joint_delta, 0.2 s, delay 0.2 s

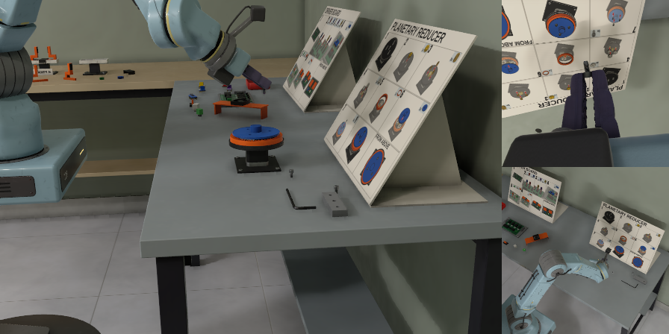R joints 36 28 5 117 83 44 33, 580 -180 175, 76 28 -59, -35 94 -1, 7. Torso joints 416. Camera 469 -1267 349, 8 95 -29, 100 -9 -2

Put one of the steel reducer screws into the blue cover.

R499556509577612539291493
